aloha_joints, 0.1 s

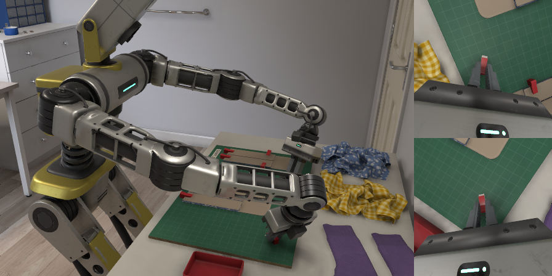R joints 76 14 -84 31 -72 93 -116, 540 -132 28, -34 39 -86, 75 66 0, 12. L joints 78 19 -88 36 -72 88 -111, 556 164 29, -25 -34 -91, -81 58 0, 12. Torso joints 330. Base. Camera 595 -961 638, -24 89 -39, 96 27 0
[1.354, 0.335, -1.529, 0.634, -1.256, 1.537, -1.935, 0.11, 1.320, 0.248, -1.461, 0.543, -1.249, 1.625, -2.022, 0.11, 0.330, 0.000, 0.000, 0.000]

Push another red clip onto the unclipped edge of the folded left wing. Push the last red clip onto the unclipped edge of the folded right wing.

[1.364, 0.371, -1.527, 0.710, -1.254, 1.529, -1.876, 0.00, 1.326, 0.290, -1.455, 0.631, -1.244, 1.614, -1.959, 0.00, 0.330, 0.000, 0.000, 0.000]
